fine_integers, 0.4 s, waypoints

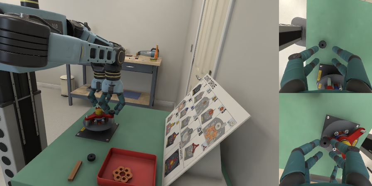R 415 -16 99, 0 0 -100, -95 -32 0, 22, tips 18 -20 131, 19 18 131, -19 17 130, -19 -15 130. L 300 106 57, 0 0 -100, 98 22 0, 33, tips 19 24 131, 19 -25 131, -19 -25 131, -19 25 131. Base. Camera 647 -584 403, -20 92 -34, 97 24 9
41534,-1645,9898,-25500,18309,-15,2174,1842,-2013,13080,1857,1781,13057,-1857,1696,12998,-1857,-1516,12974,30044,10624,5711,-19625,-24519,6,3297,1860,2434,13132,1857,-2483,13112,-1857,-2463,13086,-1857,2491,13099,0,0,0

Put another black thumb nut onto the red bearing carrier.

43400,-2056,9920,-12161,28970,-13,485,1835,-634,12657,1857,1,12443,-1857,201,12468,-1857,-3,12427,29199,10102,3910,-19628,-24524,26,3339,1860,2455,13137,1857,-2510,13119,-1857,-2545,13114,-1857,2509,13127,3,-5,0
